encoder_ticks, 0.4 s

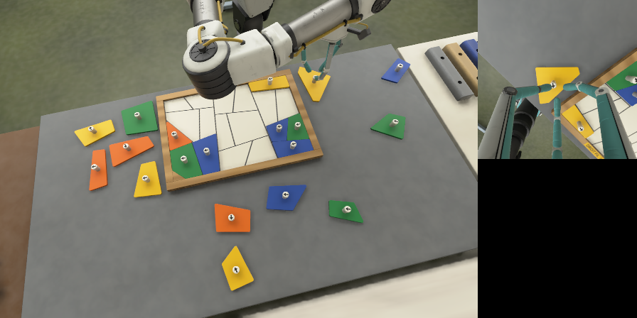R joints 103 34 -80 116 -82 100 -6, 417 -41 64, 0 -1 -100, -2 -100 1, 29, tips 0 -21 199, 18 10 199, -18 10 200. Torso joints 231. Base. Camera 755 -539 700, -34 19 -92, 56 83 -4
3219,2429,1133,3364,1112,3184,1983,29,0,-21,199,18,10,199,-18,10,200,231,0,0,2048

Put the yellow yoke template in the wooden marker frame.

3216,2443,1136,3370,1112,3182,1977,28,0,-20,199,18,10,199,-17,10,199,231,-3,4,2067
